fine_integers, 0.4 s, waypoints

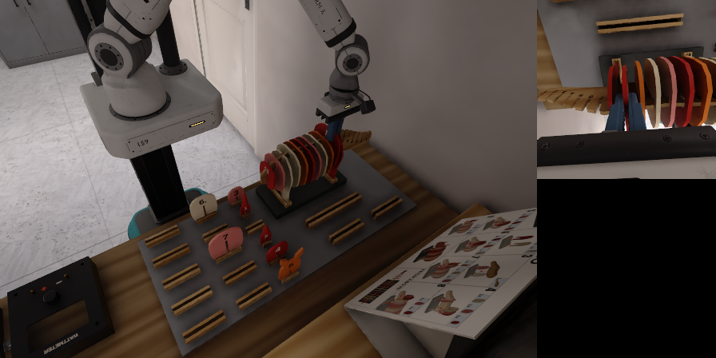R 426 399 970, 0 -1 -100, -1 -100 1, 5. Base. Camera 853 -107 1495, -55 38 -74, 55 84 3
42590,39920,96999,31361,-164,50,482,0,0,0

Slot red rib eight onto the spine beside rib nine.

42635,39968,95052,31370,-162,58,0,-11,0,0
